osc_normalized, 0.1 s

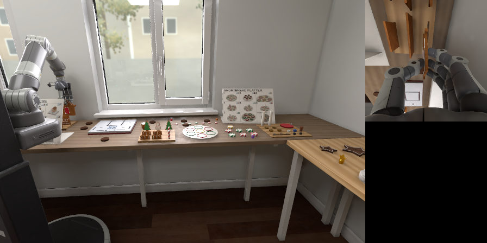R 597 411 191, 2 1 -100, 92 38 3, 1, tips 0 -14 175, 30 10 178, 0 10 178, -30 10 178. Base. Camera -478 -961 505, 90 31 -32, 32 -95 -1

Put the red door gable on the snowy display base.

[0.014, -0.125, 0.047, -0.006, 0.024, 0.000, 1.00, 0.000, 0.000, 0.000, 0.000, 0.000, 0.000, 0.000, 0.000, 0.000, 0.000, 0.000, 0.000, 0.000, 0.000, 0.000]
